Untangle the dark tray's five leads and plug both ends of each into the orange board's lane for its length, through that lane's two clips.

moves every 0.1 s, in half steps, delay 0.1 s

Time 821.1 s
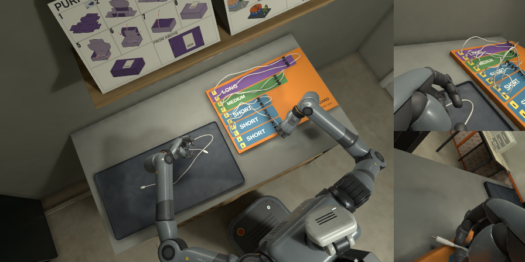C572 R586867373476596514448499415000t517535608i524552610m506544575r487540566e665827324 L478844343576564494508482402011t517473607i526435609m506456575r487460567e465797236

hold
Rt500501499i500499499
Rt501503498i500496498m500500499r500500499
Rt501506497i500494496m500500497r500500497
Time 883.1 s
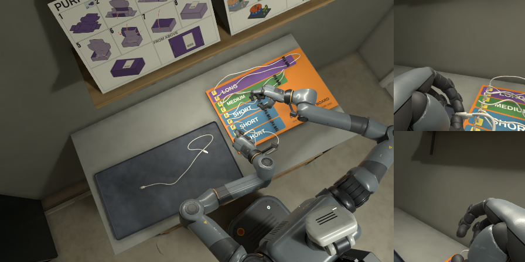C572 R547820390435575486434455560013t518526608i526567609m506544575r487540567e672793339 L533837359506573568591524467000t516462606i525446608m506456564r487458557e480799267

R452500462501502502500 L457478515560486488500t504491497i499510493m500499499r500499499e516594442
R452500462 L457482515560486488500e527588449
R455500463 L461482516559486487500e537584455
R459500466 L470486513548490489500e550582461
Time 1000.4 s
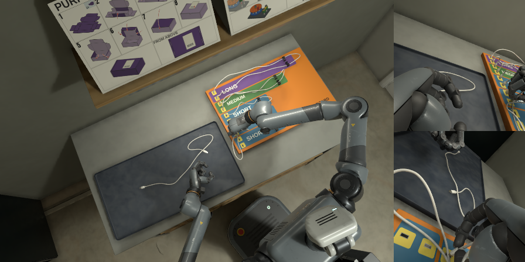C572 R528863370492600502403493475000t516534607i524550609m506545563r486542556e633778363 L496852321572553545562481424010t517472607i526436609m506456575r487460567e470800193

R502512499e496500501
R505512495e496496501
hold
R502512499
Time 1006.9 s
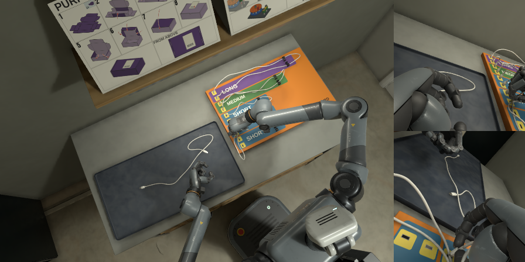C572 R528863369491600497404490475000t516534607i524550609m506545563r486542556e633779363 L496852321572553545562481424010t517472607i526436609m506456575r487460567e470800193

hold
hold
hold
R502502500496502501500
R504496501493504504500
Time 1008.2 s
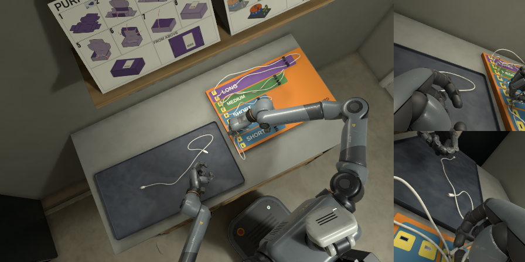C572 R528863370488599494403487477000t516534607i524550609m506545563r486542556e634780363 L496852321572553545562481424010t517472607i526436609m506456575r487460567e470800193

hold
R500510498
hold
hold
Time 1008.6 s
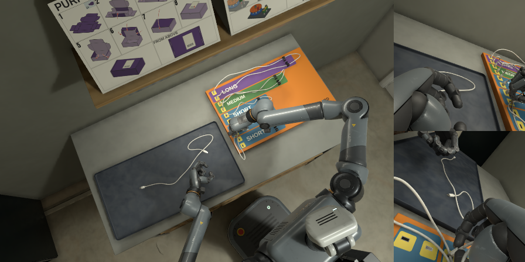C572 R528863370488599494403487477000t516534607i524550609m506545563r486542556e634779363 L496852321572553545562481424010t517472607i526436609m506456575r487460567e470800193

R500502500
R500494500
R500488500
R500484500
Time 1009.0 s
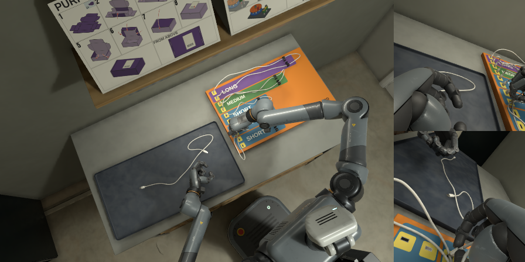C572 R528862370489599494403488477000t516534607i524550609m506545563r486542556e634778363 L496852321572553545562481424010t517472607i526436609m506456575r487460567e470800193

hold
hold
hold
R498500508504496499500
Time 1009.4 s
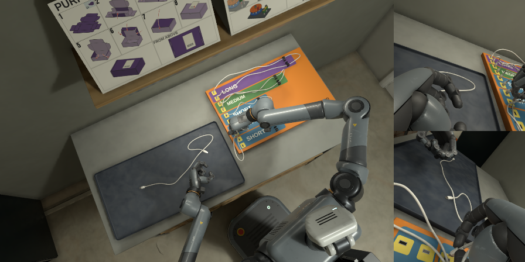C572 R528860370489599494403488477000t516534607i524550609m506545563r486542557e635778363 L496852321572553545562481424010t517472607i526436609m506456575r487460567e470800193

R495500513507492496500
R493500513507492496500
R496504509507494497500
R497510505504496499500
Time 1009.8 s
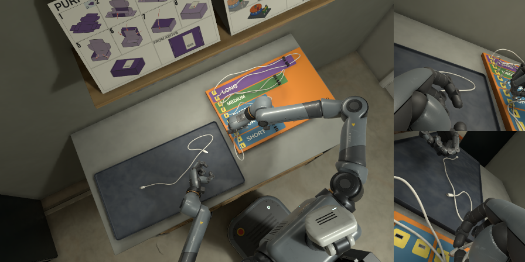C572 R527860372491600497404491473000t516534607i524550609m506545563r486542557e633778363 L496852321572553545562481424010t517472607i526436609m506456575r487460567e470800193

R500514502
hold
hold
hold
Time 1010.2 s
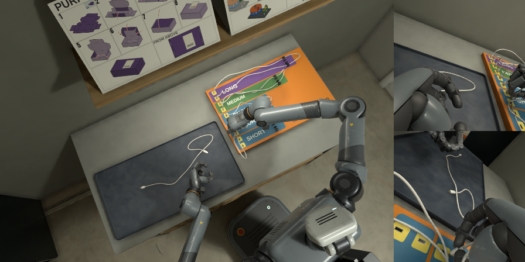C572 R527862373492600499405492471000t516534607i524550609m506545563r486542557e632779364 L496852321572553545562481424010t517472607i526436609m506456575r487460567e470800193

hold
hold
R500504500500506500500
R499506498502510500500
R502504492
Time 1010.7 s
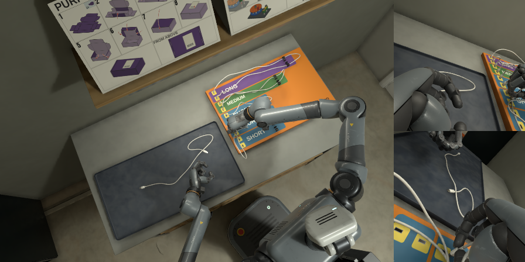C572 R527863373492600499404492474000t516534607i524550609m506545563r486542557e632779364 L496852321572553545562481424010t517472607i526436609m506456575r487460567e470800193

R505502487500502500500
R507502487
R508500485
R508500485
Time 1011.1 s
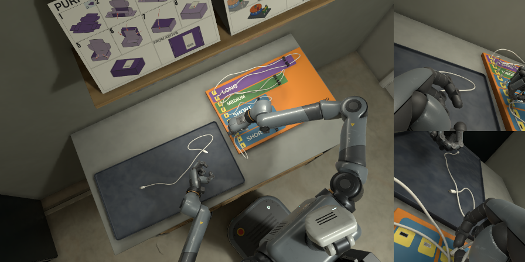C572 R528863370492600500403492475000t516534607i524550609m506545563r486542556e633778363 L496852321572553545562481424010t517472607i526436609m506456575r487460567e470800193

R507500487
Re502494500
R500500498
R497502505
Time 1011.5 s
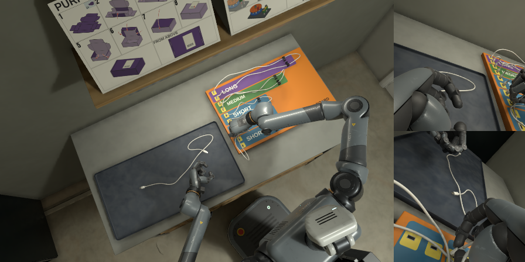C572 R529863368492600500403492475000t516534607i524550609m506545563r486542557e634777363 L496852321572553545562481424010t517472607i526436609m506456575r487460567e470800193

R493502511
hold
L500500500
hold
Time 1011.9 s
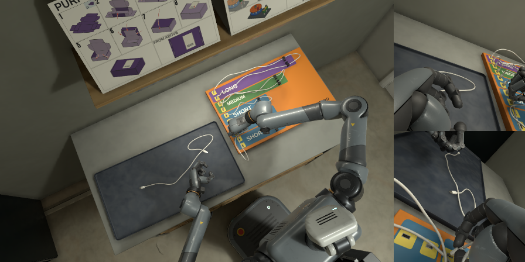C572 R528863370492600500403492475000t516534607i524550609m506545563r486542556e633777363 L496852321572553545562481424010t517472607i526436609m506456575r487460567e470800193

hold
R500506500
R500510500
R500510502
hold
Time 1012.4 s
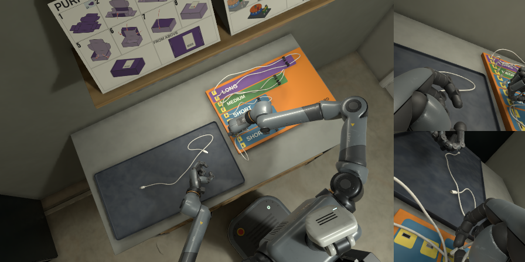C572 R528863370491600500403492475000t516534607i524550609m506545563r486542556e633777363 L496852321572553545562481424010t517472607i526436609m506456575r487460567e470800193

R500508498
R501508496
hold
R500508500
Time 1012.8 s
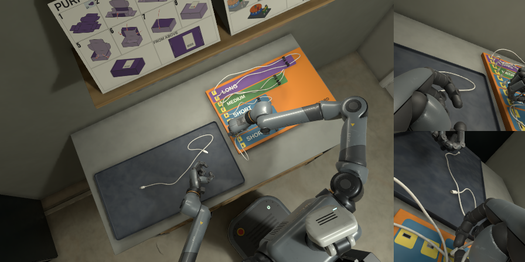C572 R528864369491600501403492475000t516534607i524550609m506545563r486542556e633778363 L496852321572553545562481424010t517472607i526436609m506456575r487460567e470800193

hold
hold
R500510500
R502510499
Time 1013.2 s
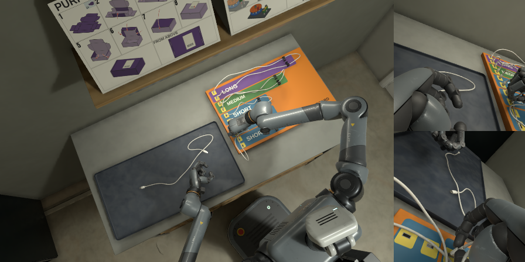C572 R528864369491600501403492475000t516534607i524550609m506545563r486542556e633778363 L496852321572553545562481424010t517472607i526436609m506456575r487460567e470800193

R503510497
hold
R502510500
R500510502
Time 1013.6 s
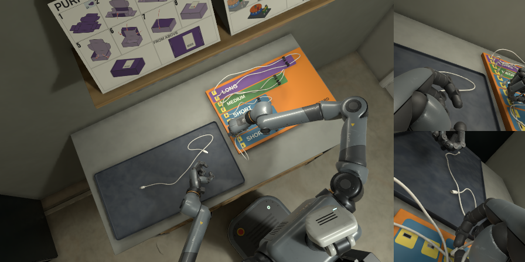C572 R528864369491600501403492475000t516534607i524550609m506545563r486542556e633778363 L496852321572553545562481424010t517472607i526436609m506456575r487460567e470800193

hold
R502512499
hold
hold
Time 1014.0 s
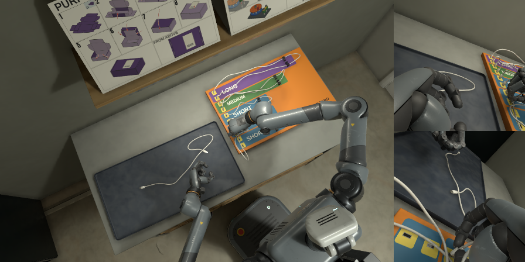C572 R528864369491600501403492475000t516534607i524550609m506545563r486542556e633778363 L496852321572553545562481424010t517472607i526436609m506456575r487460567e470800193

R502516499t504519490i499483486r500501501
R504520499t504520489i498482485
hold
Rr500500501
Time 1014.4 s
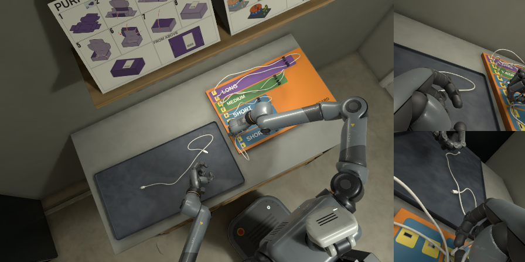C572 R528864369491600501403491475000t516534607i524550609m506545563r486543555e633778363 L496852320572553545562481424010t517472607i526436609m506456575r487460567e470800193

R502518500
hold
hold
R504524501t505522488i499480483
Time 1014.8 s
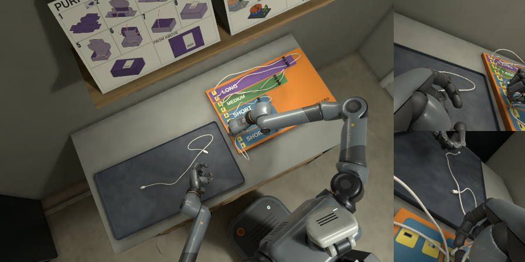C572 R528864369491600501403491475000t516534607i524550609m506545563r486543555e633778363 L496852320572553545562481424010t517472607i526436609m506456575r487460567e470800193

R506528499t505524486i498479481
hold
Ri498478481
hold
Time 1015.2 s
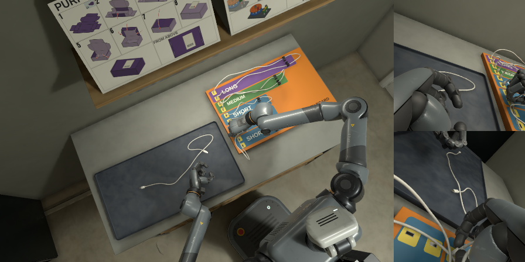C572 R528865369491600501404491475000t515534607i524550609m506545563r486543555e633778363 L496852320572553545562481424010t517472607i526436609m506456575r487460567e470800193

R504522501
R504520501t506523487i499479481
R503508503t506522488i499480483
R503498503t505521489i498481484
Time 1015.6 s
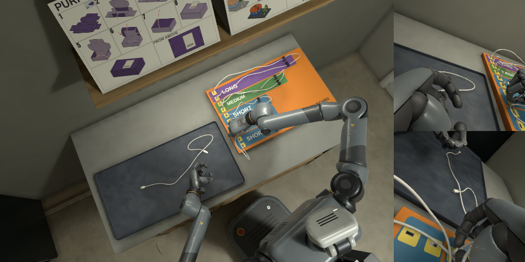C572 R528865369491600501404491475000t515534607i524550609m506545563r486543555e633779363 L496852320572553545562481424010t517472607i526436609m506456575r487460567e470800193

R503496503t504513494i499489490m500499503r500499504
Rt503499498i501506496m500498507r500497507
R502498500t502489500i502518499m500500508r500498510
Rt501486500i502520499m500500509r500499509
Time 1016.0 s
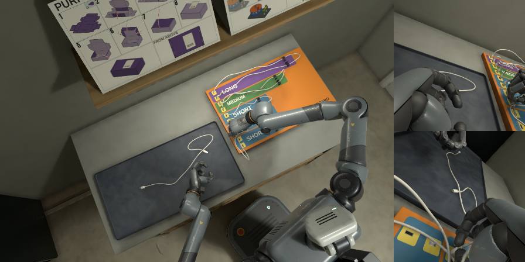C572 R529864370491600501403492475000t517535607i525553608m506543567r487541558e634778363 L496852321572553545562481424010t517472607i526436609m506456575r487460567e470800193

Rt500487501r500500508
Rt500495500i501506500r500500507
Ri500501500r500501507
hold
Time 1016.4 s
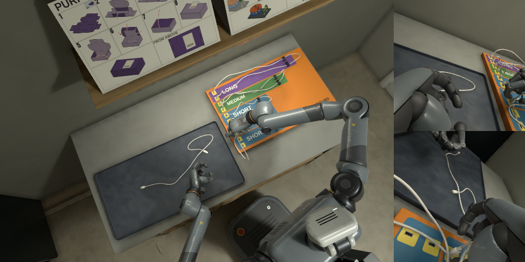C572 R529864370491600501403492475019t517522608i526571608m506544575r487540566e634778363 L496852321572553545562481424010t517472607i526436609m506456575r487460567e470800193

hold
hold
Rr500500501
R500504502
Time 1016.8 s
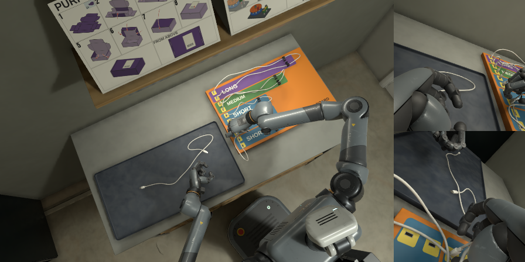C572 R529864369491600501403492475018t517523607i526571608m506544575r487541570e634778363 L496852321572553545562481424010t517472607i526436609m506456575r487460567e470800193

R502488511r500500499
R501466521e502480499 Le500502500
R497442522r500499498
R496424518498502500500t500503500i500498500
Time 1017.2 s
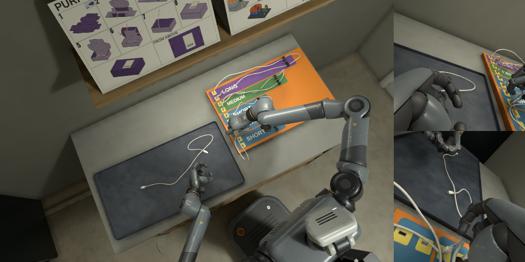C572 R529859372492600500403492475018t517523607i526571608m506544575r487541569e634776363 L496852321572553545562481424010t517472607i526436609m506456575r487460567e470800193

R503420513498506500500t500505500i500496500r500500498
R513420513497512497500i500496500r500500499
R529426515489530495500i500496500
R543434516483548494500
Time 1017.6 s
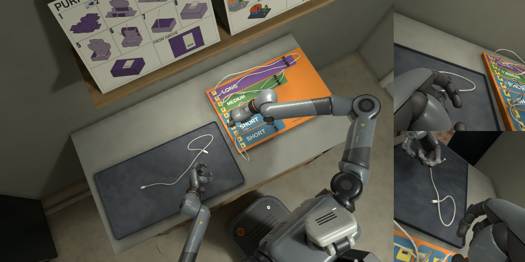C572 R530841375492600498402492483012t517527607i526567608m506544575r487540567e638769362 L496852321572553545562481424010t517472607i526436609m506456575r487460567e470800193

R552440516481554493500t500500499i500497499r500500499
R551444512481552493500t500498500i500499500r500500499
R541456510485542494500t500501499i500497499
R527470508489530495500t501507498i500492497m500500497r500500498
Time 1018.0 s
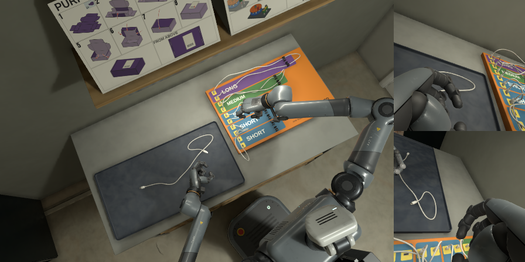C572 R541828378494599487403497522011t518527607i526564608m506544575r487540566e650761355 L496852321572553545562481424010t517472607i526436609m506456575r487460567e470800193

R513486505495516497500t500501500i500500501m500499500r500500501
R504496501i500503502m500500501r500500501
Rt499497502
hold
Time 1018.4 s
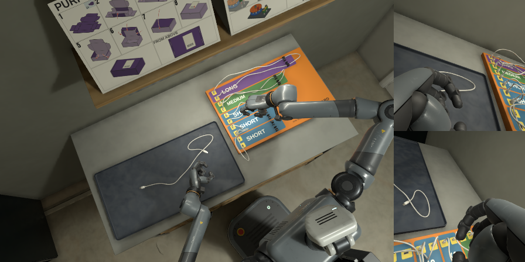C572 R544825379494599484405500533008t518529607i525563609m506543575r487540566e654759353 L496852321572553545562481424010t517472607i526436609m506456575r487460567e470800193

R499502498498502500500t500502501i500499500
R500510484492512498500t500502499i500497499m500500499
R503520468484524496500t500502500i500498500m500500499
R505530454477536494500t500503499i500497499r500500499e503498497
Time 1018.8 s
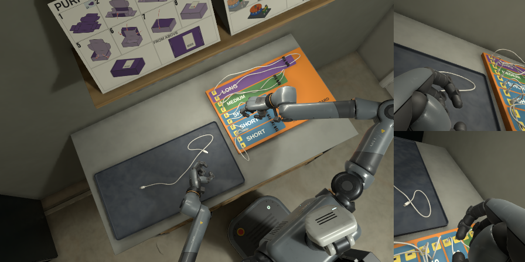C572 R544827376494598480408502538007t517530607i525563609m506544575r487540567e654759353 L496852321572553545562481424010t517472607i526436609m506456575r487460567e470800193

R505536446473542492500t500500501i500500501m500500501r500500501
R504536441473546492500t500499500i500501500m500500501r500500501
R504540441471546491500t500499500
R503540445471546491500
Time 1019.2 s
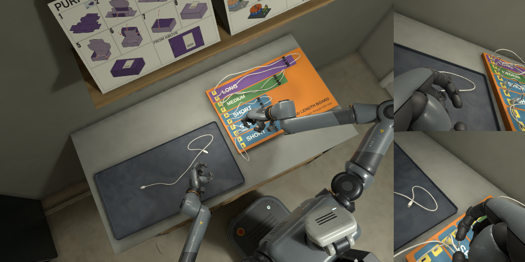C572 R545833365491593466422515561006t517530608i525562609m506544575r487540567e655760352 L496852321572553545562481424010t517472607i526436609m506456575r487460567e470801193

R502540447474546490500r500500499
R500542447477546486500
R497546444480546481500
R494546447483544477500
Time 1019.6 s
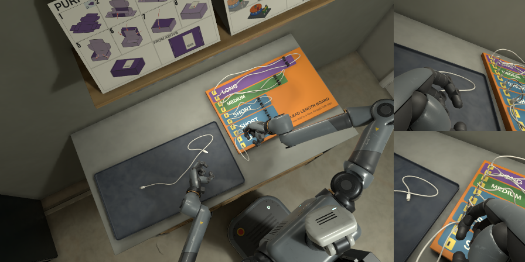C572 R545844351484585451453537580007t517530607i525563609m506544575r487540567e652764355 L496852321572553545562481424010t517472607i526436609m506456575r487460567e470801193

R495544452485542478500
R495536462488536483500
R496528472491526488500
R499514487493512494500
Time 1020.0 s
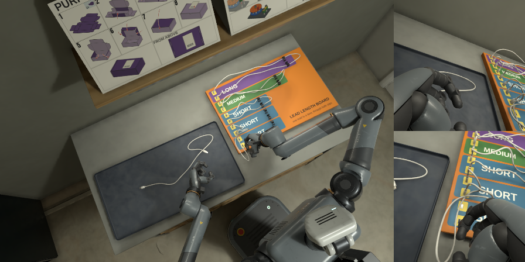C572 R543852341481582446483551584007t517530607i525563609m506544575r487540566e643770360 L496852321572553545562481424010t517472607i526436609m506456575r487460567e470801193

hold
R500498500500500500500
hold
hold
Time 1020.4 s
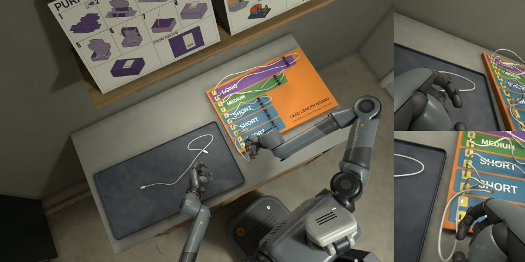C572 R543854340480581445487553584007t517530607i525563609m506544575r487540566e641771361 L496852321572553545562481424010t517472607i526436609m506456575r487460567e470801193

R496512489e489504504
R493522478e480508508
R493524478e482518506
R492522480e483522504
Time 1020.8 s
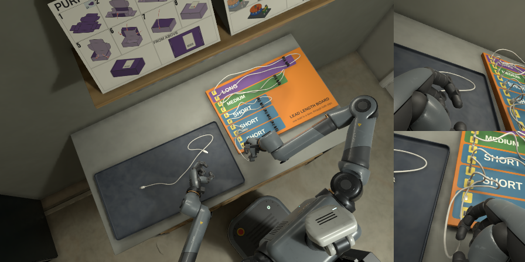C572 R542856338481582445487553584007t517530607i525563609m506544575r487540566e639772362 L496852321572553545562481424010t517472607i526436609m506456575r487460567e470800193

R496520483e488514505
R497516487e491512504
R497510493
hold
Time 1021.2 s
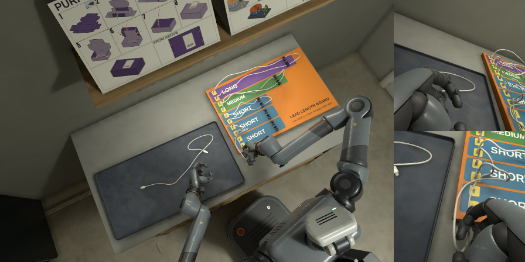C572 R541861334481582445487553584007t517530607i525563609m506544575r487540566e636775363 L496852321572553545562481424010t517472607i526436609m506456575r487460567e470800193

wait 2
Rt500502500i500498500
Rt500505500i500495500
Rt500504500
Rt500503500i500495500
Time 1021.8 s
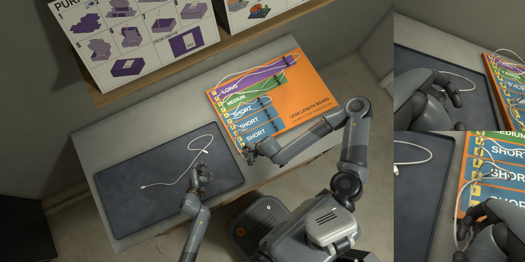C572 R541861334481582445487553584004t517532607i525561609m506544575r487540566e636776363 L496852321572553545562481424010t517472607i526436609m506456575r487460567e470801193

Rt500502500i500495500
Rt500502500i500495500
Rt500503500i500495500
Rt500504500i500495500
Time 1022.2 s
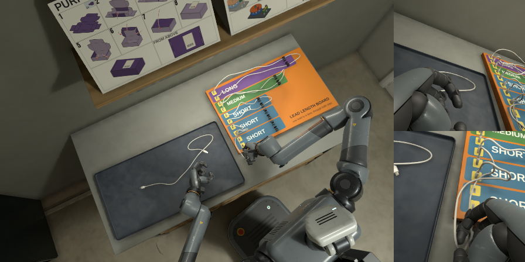C572 R541861334481582445487553584000t517535607i525555609m506544575r487540566e636776363 L496852321572553545562481424010t517472607i526436609m506456575r487460567e470801193

Rt500504500i500495500
Rt500505500i500495499
Rt500505499i500495498
Rt501503498i500496498m500500499
Rt501506496i500493495m500500497r500500498
Rt501509495i499491494r500500497
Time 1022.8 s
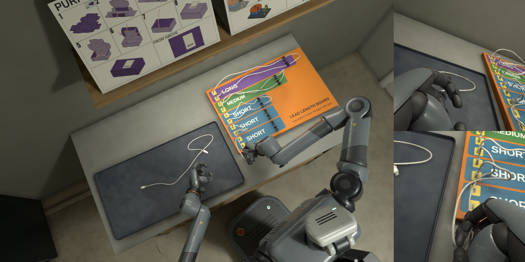C572 R541861334481582445487553584000t517537609i524552610m506544575r487540566e636776363 L496852321572553545562481424010t517472607i526436609m506456575r487460567e470801193

Rm500500497
Rm500500497r500500497
Rm500500497r500500497
Rm500500497
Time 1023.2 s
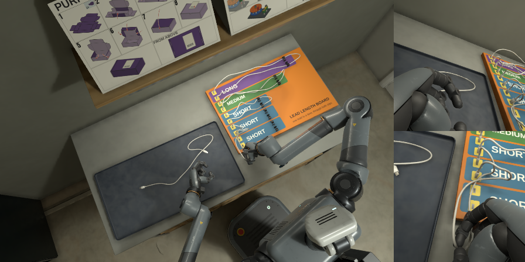C572 R541861334481582445487553584000t517537608i524551610m506544571r487540563e636776363 L496852321572553545562481424010t517472607i526436609m506456575r487460567e470801193

Rm500500497r500500497
R502500500500498500500m500500497
R511494505502488500500m500500497r500501497
R523488507506478501500m500500497
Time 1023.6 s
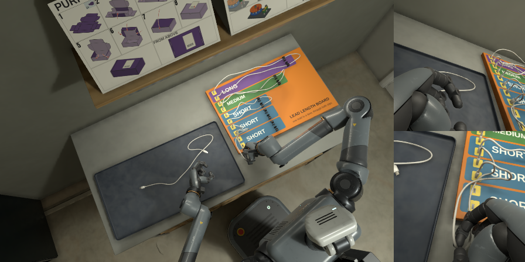C572 R541861334482582445485553584000t517537608i524551610m506544567r487540559e636776363 L496852321572553545562481424010t517472607i526436609m506456575r487460567e470801193

R532484512508466502500m500500497r500501498
R536482513508460502500m500501498r500501499
R528486511506470501500r500501499
R517492506504482501500r500501499
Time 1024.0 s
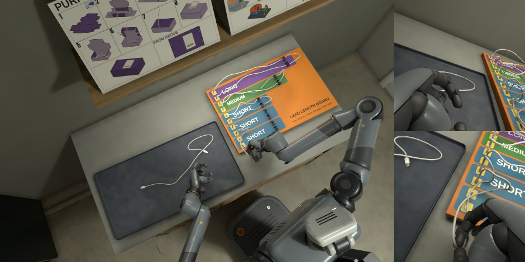C572 R549857337494585447464548580000t517537608i524551610m506545564r487542557e643771360 L496852321572553545562481424010t517472607i526436609m506456575r487460567e470801193

R511496505502488500500r500501499
R511496507502488500500
R509496504502488500500e503476497
R508496500502486500500e486450499
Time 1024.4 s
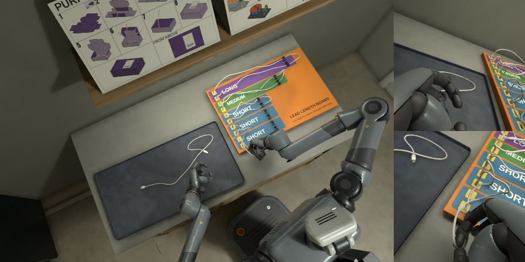C572 R552856338499586448456546577000t517537608i524551610m506545564r486543556e647769358 L496852321572553545562481424010t517472607i526436609m506456575r487460567e470801193

R510494502502486500500e474426496
R521490517505480503500e493426484
R534486531509468504500e518446476
R543484537509460506500e548480470
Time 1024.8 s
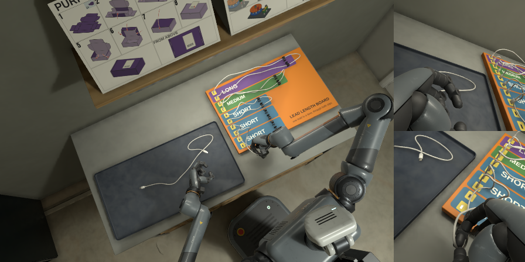C572 R555854341504587452444542571000t517537608i524551610m506545564r486543556e644756357 L495853321572553545562481424010t517472607i526436609m506456575r487460567e470801193

R545486546508458510500e565506468
R543490553507458512500e563514468
R541490559509456512500
R539492561509456512500
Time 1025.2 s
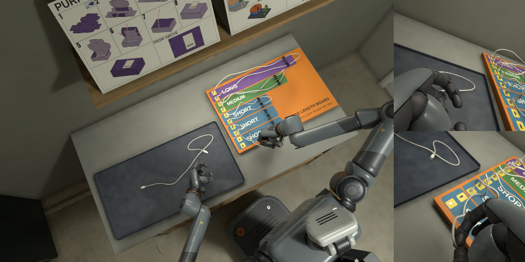C572 R565852351511591460421532553000t517537608i524551610m506545564r486543556e656755350 L496852321572553545562481424010t517472607i526436609m506456575r487460567e470800193

R537492562510456511500
R534496564510456511500
R529498567509456512500
R521502567513458513500
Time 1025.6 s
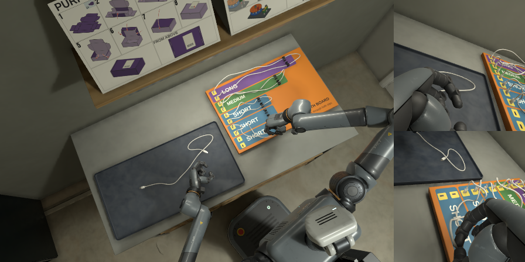C572 R573850366513595471406521526000t517537608i524551610m506545564r486543556e662755346 L496852321572553545562481424010t517472607i526436609m506456575r487460567e470801193

R515502565515460514500
R511506564515462514500
R509510566517464514500
R505510567517464514500
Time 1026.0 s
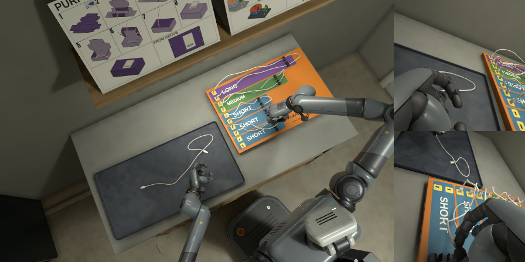C572 R576851379510598484401510503000t517537608i524551610m506545564r486543556e659755348 L496852321572553545562481424010t517472607i526436609m506456575r487460567e470801193

R503510566515464514500
R501508558514470511500
R502506544512478509500
R502504525509486506500
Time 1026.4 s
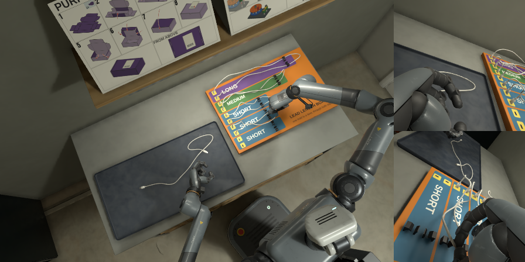C572 R577853395502600498403501477000t517537608i524551610m506545564r486543556e653758353 L496852321572553545562481424010t517472607i526436609m506456575r487460567e470801193

hold
hold
R508510510
R514520520e488504507
